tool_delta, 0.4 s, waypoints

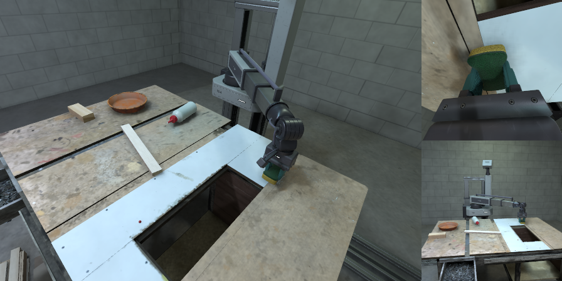R 264 534 543, 0 100 0, -75 0 66, 39. Camera 552, 4 60 80, 100 -6 0

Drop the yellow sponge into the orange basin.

R500489501500500500499
